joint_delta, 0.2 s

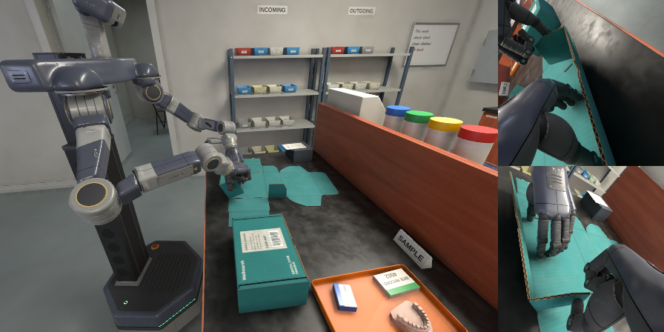R joints 59 56 -89 95 75 -49 -26, 504 -115 886, 12 17 -98, 58 79 21, 4, tips 17 24 107, 21 42 63, 6 44 75, -10 40 67, -21 39 60. L joints 41 50 -86 90 66 -56 -44, 480 37 836, 21 1 -98, -14 99 -2, 90, tips 15 6 125, 21 -99 126, 4 -99 125, -12 -100 122, -28 -99 105. Torso joints 581. Base. Camera 568 -870 1337, -3 90 -44, 100 2 -2

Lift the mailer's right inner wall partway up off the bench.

R507536507459568470429501t500500500i500500500m500500500r500500500l500500500 L516479486482503520460497t506498501i503502500m500500500r500500500l500499500 T498 B500500500
